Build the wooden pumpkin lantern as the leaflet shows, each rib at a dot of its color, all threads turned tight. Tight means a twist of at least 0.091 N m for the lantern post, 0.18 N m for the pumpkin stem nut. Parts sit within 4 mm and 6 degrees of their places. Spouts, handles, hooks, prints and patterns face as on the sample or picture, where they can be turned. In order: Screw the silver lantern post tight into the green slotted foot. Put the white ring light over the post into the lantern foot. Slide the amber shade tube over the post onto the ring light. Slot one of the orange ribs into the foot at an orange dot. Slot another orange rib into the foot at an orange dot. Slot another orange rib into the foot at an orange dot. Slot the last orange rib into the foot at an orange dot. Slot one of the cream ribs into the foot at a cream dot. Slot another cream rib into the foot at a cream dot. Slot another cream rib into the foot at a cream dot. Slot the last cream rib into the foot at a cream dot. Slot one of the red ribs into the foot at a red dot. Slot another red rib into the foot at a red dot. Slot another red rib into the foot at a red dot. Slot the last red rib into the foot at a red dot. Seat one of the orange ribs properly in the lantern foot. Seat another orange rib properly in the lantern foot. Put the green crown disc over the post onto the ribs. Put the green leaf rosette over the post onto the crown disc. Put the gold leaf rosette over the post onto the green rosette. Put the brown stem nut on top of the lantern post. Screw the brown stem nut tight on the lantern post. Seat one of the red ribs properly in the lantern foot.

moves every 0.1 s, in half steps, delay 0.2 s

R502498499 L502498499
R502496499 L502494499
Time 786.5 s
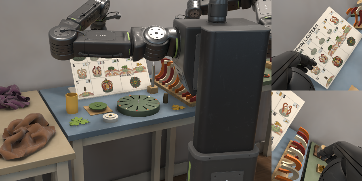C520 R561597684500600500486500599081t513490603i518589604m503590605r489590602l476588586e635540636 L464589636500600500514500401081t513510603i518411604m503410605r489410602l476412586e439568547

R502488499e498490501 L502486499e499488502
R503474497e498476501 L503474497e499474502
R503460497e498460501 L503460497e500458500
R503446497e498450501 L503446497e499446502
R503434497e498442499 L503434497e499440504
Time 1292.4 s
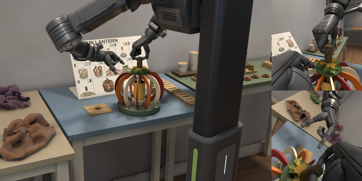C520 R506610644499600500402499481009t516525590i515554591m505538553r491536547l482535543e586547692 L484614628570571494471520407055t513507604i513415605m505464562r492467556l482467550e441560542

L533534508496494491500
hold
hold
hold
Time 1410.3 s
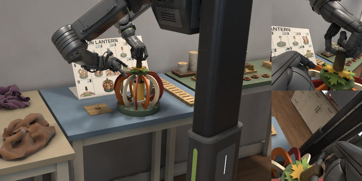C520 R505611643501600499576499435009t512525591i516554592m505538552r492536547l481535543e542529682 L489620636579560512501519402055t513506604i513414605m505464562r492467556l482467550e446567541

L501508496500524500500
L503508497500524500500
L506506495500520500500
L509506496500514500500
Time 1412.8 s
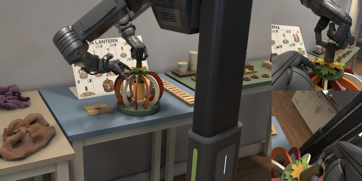C520 R505611643501600499576499435009t513525591i516554592m505538552r492536547l481535543e542529682 L492623632579561505491521403055t513506604i512414605m505464562r492467556l482467550e446568543

L506498493500490500500i501502501
Rt505523485i504476483 L506500493500492500500
L506500493500492500500
L506500493500492500500i501503501
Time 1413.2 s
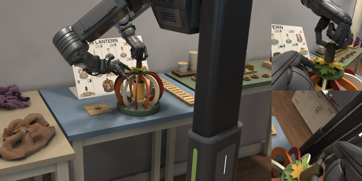C520 R505611643501600499576499435009t513525591i516554592m505538552r492536547l481535543e542529682 L493623631579561509496520402055t513506605i512413605m505464562r492467556l482467550e447568541

L506498493502490501500
L508498494502490501500
L508498494500490500500i501504502
L508500494500492500500
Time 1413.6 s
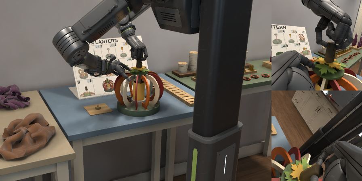C520 R505611643501600499576499435009t513525591i516554592m505538552r492536547l481535543e542529682 L493623631579560513501521402056t513506605i512413604m505464562r492467556l482467550e447568538

L508500494500492500500i501505502
L508500494500492500500
L508500494499492502500
L508500494499492502500
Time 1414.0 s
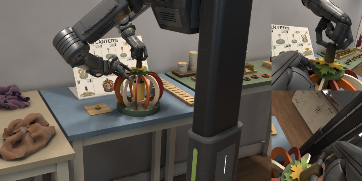C520 R505611643501600499576499435009t514525591i515554592m505538552r492536547l481535543e542529682 L494623630578560517506521402055t513506605i512414605m505464562r492467556l482467550e448568536

L508500494500492500500i502505502
L508500494
hold
hold
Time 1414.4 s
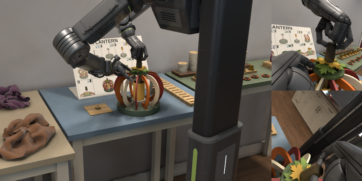C520 R505611643501600499576499435009t514525591i515554592m505538552r492536547l481535543e542529682 L494623629577561521510520403055t513506605i512414605m505464562r492467556l482467550e448568534

hold
R500504500500508500500
R500504500500516500500
R499502502500522500500 Li501502501
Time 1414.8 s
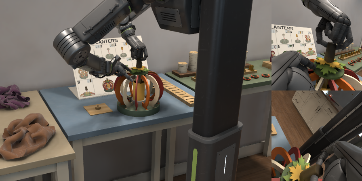C520 R505611643501600499576499435009t514525591i515554592m505538552r492536547l481535543e542529682 L495623629577560522512521403054t513506605i513416605m505464562r492467556l482467550e449568533

R499502502500526500500 L507500498
R502502501500526500500
R500502500500526500500 Li501502501
R500502500500526500500
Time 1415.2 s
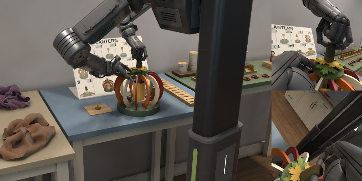C520 R505611643501600499569499427009t514525591i515554592m505538552r492536547l481535543e544529683 L495623629577561522512521403054t513506605i513415605m505464562r492467556l482467550e449568533

R500502500500526500500
R502502501499528502500e518498511 Li501502501
R502502501502528501500 L504500499
R500502500502528501500
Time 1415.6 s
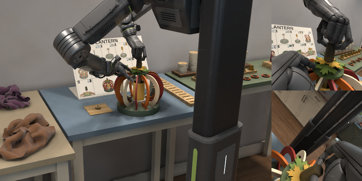C520 R505611643501600499558499419009t514525591i515554592m505538552r492536547l481535543e546530684 L495623629576561522512521403055t513506605i513415605m505464562r492467556l482467550e449568533

R500502500500526500500t506523485
R499502502500526500500
R501502502499526502500 Li500503501
R502502501500528500500
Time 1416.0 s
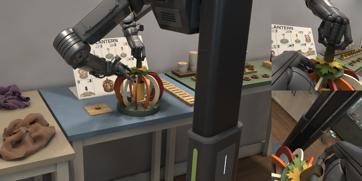C520 R505611643501600499546499411009t514525591i515554592m505538552r492536547l481535543e549529686 L495623629577560522512521403055t513506605i513414605m505464562r492467556l482467550e449569533

R502502501500528500500
R502504501500528500500 Li501503501
R502504501500526500500e518494509
R502504501499526502500
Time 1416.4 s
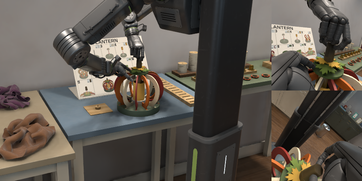C520 R504611643501600499533499406009t515525591i515554592m505538552r492536547l481535543e552529688 L495623629577560522511521403055t513506605i512414605m505464562r492467556l482467550e449569533

R502504501499526502500
R502506501500528500500
R502506501500528500500
R502506501500528500500 Li502504501
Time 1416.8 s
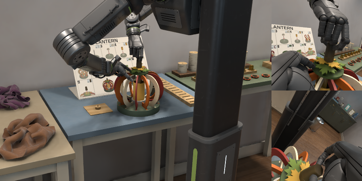C520 R504611643500600499520499402009t515525591i516554592m505538552r492536547l481535543e555528689 L495623629577560522512521403055t513506605i512414605m505464562r492467556l482467550e449569533

R502508501500526500500
R502508501500520500500
hold
hold
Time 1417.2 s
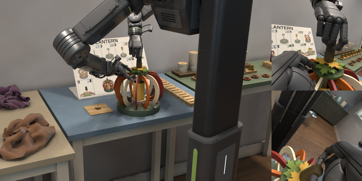C520 R504611643500600499507499400009t515525591i516554592m505538552r492536547l481535543e557528690 L495623629577560522512521403055t513506605i512414605m505464562r492467556l482467550e449569533

hold
hold
R502506501500508500500
R502506501500514500500
R504506501500520500500e508498502
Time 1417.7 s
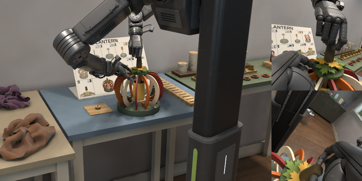C520 R504611643500600499503499400009t515525591i516554592m505538552r492536547l481535543e558528691 L495623629577560522512521403055t513506605i513414605m505464562r492467556l482467550e449569533

R504506501500524500500
R504506501500526500500
R502506501500526500500
R502506501502526501500 Li502505502
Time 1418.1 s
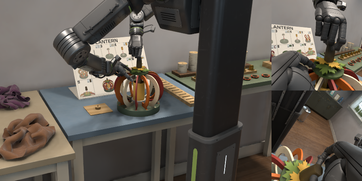C520 R504611643500600499495499400009t515525591i516554592m505538552r492536547l481535543e560527691 L495623629577560522511521403055t513506605i513414605m505464562r492467556l482467550e449568533

R502506501502524501500
R502506501500524500500
R502506501500524500500
R502506501500526500500e507488504
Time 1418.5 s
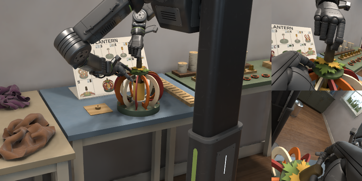C520 R504611643500600499483499401009t514525591i516554592m505538552r492536547l481535543e562526692 L495623629577560522511521403055t513506605i513414605m505464562r492467556l482467550e449568533

R504506501500524500500
R502506501500520500500
R502506501500512500500 Li501505501
hold
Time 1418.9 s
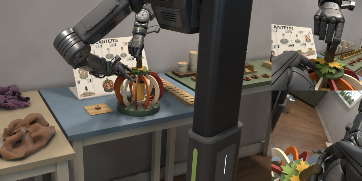C520 R504611643500600499470499405009t514525591i516554592m505538552r492536547l481535543e563524693 L495623629577560522512521403055t513506604i513414605m505464562r492467556l482467550e449569533

hold
hold
hold
R502506501500508500500 Li502507502
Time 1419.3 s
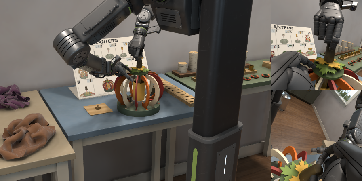C520 R504611643500600499466499406009t514525591i516554592m505538552r492536547l481535543e563524693 L495623629577560522512521403055t513506604i512414605m505464562r492467556l482467550e448569533

R502506501500516500500 Li502508502
R502506501502522501500 Li502509502
R502506501502524501500 Li502510502
R502506501500526500500e505494504 Li502510502
R502506501500524500500 Li502511502
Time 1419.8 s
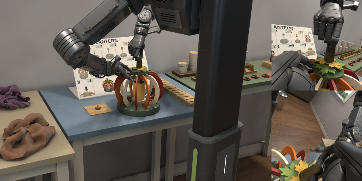C520 R504611643500600499461499408009t514525591i516554592m505538552r492536547l481535543e564523693 L495623629577560522512521403054t513506604i512415605m505464562r492467556l482467550e448569533

R502506501500520500500 Li502511502
Li502511502
hold
hold
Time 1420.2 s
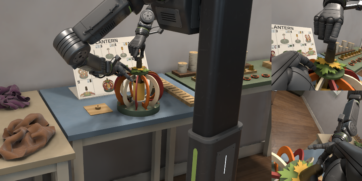C520 R504611644500600499450499413009t514525591i516554592m505538552r492536547l481535543e564521693 L495623629576561522512521403052t513506605i512421606m505464562r492467556l482467550e449569533

Li503504501
Li503503501
hold
Li503502501
Li503501500
L501498502502502501500i503500500
L496496505i503499500
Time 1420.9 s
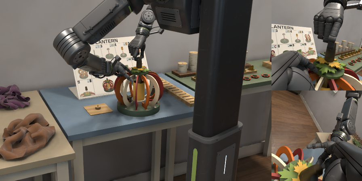C520 R504611644500600499448499414009t514525591i516554592m505538552r492536547l481535543e564520693 L495623629576561522512520403049t513506604i512425607m505464562r492467556l482467550e449569533

L486490506
L479486507i503498500
L480488503i503497500
Li500494499
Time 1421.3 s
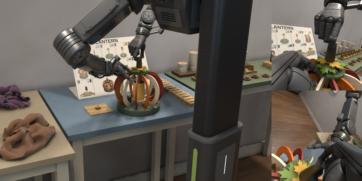C520 R504611644500600499448499414009t514525591i516554592m505538552r492536547l481535543e564520693 L494623629577561522511521403049t513506604i513426607m505464562r492467556l482467550e449569533

Li498492498
Li497492498
hold
L502498501
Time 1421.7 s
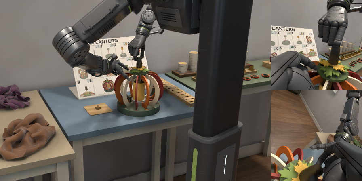C520 R504611644500600499448499415009t514525591i515554592m505538552r492536547l481535543e564520693 L491621630577560522511521403052t513506604i515420606m505464562r492467556l482467550e448568533

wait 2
R502504499500496500500
R502504499500490500500
R502502499500486500500
R502500499500486500500t505519490i503481489
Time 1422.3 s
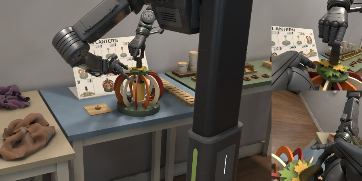C520 R504611644500600499449499414009t515525591i515554592m505538552r492536547l481535543e564520693 L491621630577561522511521403055t513506604i513414605m505464562r492467556l482467550e448568533

Rt501507497i501493497
Rt499500500i500501500
Rt499498500
Rt499498500i500502500
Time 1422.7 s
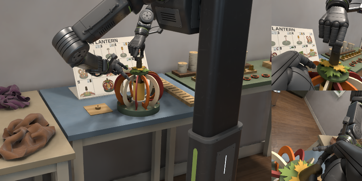C520 R504611644500600499455499411009t516524591i515554592m505538552r492536547l481535543e565522693 L491621630577560522511521403055t513506604i513414605m505464562r492467556l482467550e448568533

Rt499497500i500503500
Rt499494501i499506500m500500502r500499501l500500501
Rt499494500m500499505r500498503l500500502
Rr500499505l500499503
Rt499499499m500500505l501498505
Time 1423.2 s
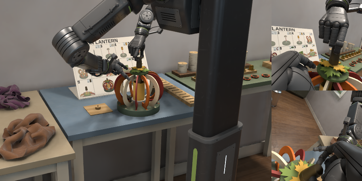C520 R504611644500600499455499411015t514521591i515558592m505538553r492536547l481535543e565523693 L491621630577561522511521403055t513506604i513414605m505464562r492467556l482467550e448567533

Ri499501499m500500505r500500502l501499503
Rr500500503l500500502
Rm500499503l500500501
Rl500500501
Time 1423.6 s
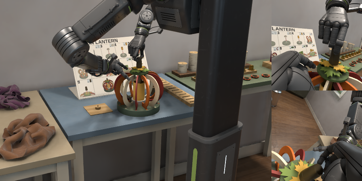C520 R504611644500600499455499411020t513517590i514562592m505537559r492534552l482534548e565522693 L491621630577560522511521403055t513506604i513414605m505464562r492467556l482467550e448567533

Rm500500501r500500502l500500501
Rl500500501
hold
Rl501499501
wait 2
Rt501500500 Lt500501500
Lt500502499i500498499
Lt500503499i500497499
Lt500503499
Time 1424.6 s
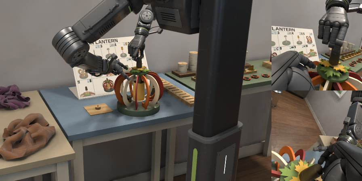C520 R504611644500600499455499411020t513517590i514562591m505537562r492534555l482533550e565522693 L491621630577560522511521403055t513507604i513414605m505464562r492467556l482467550e448567533

hold
hold
hold
hold
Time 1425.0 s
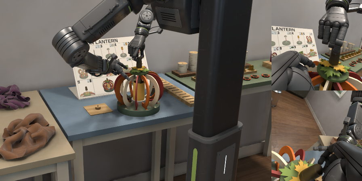C520 R504611644500600499455499411020t514517590i514562591m505537562r492534555l482533550e565522693 L491621630577560522511521403059t513509604i513411604m505464562r492467556l482467550e448567533

R504476499 L489492518498504508500t500493501i500502501
R512454501 L472482538494508515500t500487501i500507501e462464553
R538444511 L452472565488512526500t500485501i500511501e441438587
R571452523e587476517 L444464579484516533500t500487500i500512500e437420611
R603464534e632500519 L460460572485518537500t500488500i500508499e440404614
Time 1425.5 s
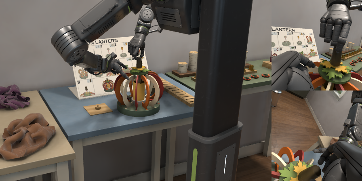C520 R505608644500600499455499411020t514517590i514562591m505537562r492534555l482533550e566521694 L490620632575563520509520403053t513504604i513414605m505464562r492467556l482467550e446566536

R626472541e669526514 L491460554484518539500t500486500i500508499e449394610
R641476545e687532502 L521470529487518538500t500485500i500512500
R647478545e690526482 L537484509488516534500i500513500e476424568
R649478545e690524463 L532508497492512527500t500491500i500512500e487422582
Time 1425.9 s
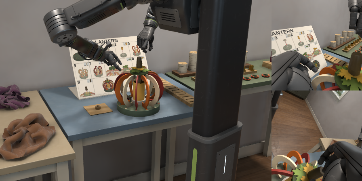C520 R514602647500600499455499411020t514517590i514562591m505537562r492534555l482533550e583518697 L483616642566574510499514401033t513490605i513426605m505464562r492467556l482467550e437553552

R645478544 L519530493495508517500t500498500i500511500e498458566
R641480545501498498500 L506530495t500497500i500504500e501476546
R635480543 Li500505500e503498520
R617484536 Lt500496499i500503499r500500499
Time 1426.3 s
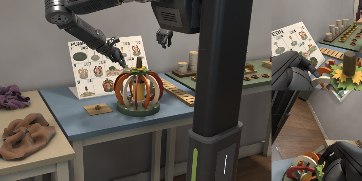C520 R540598656499600499455499411020t514517590i514562591m505537562r492534555l482533550e613522692 L487616644552585500488507401011t513476605i513442605m505464562r492467556l482467550e433541565

R593486525 L501502496499500502500t500499500i500502500r500499500
R559492513 Lt500497499i500502499
R531496507 Lt500494498i501506498m500500498r500499498l500499498
Lt500499500i500501500m500500501r500501500l501500500
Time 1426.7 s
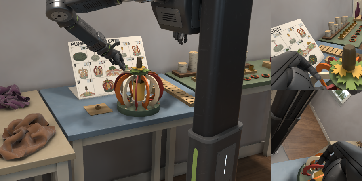C520 R557595662499600500455499410020t514517590i514562591m505537562r492534555l482533550e635524681 L487619644551586499487506401006t513474604i513446605m505464562r492467555l482467550e434540567

Lt500497499i500503499m500500499r500500499l500500499
Lt500497499i500503499m500500498r500500498l500500498
Lt499503501i499498501m500500501r500500501l500500501
R501498496
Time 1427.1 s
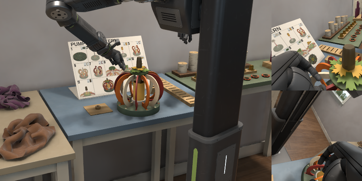C520 R562595664500600499456499410020t514517590i514562591m505537562r492534555l482533550e638525678 L487619644550586498487506401002t513471604i513449604m505464562r492466555l482467549e434539568

Lm500500502r500500502l500500501
R499498496 L501498496l500500501
Lt500501500
R499498496
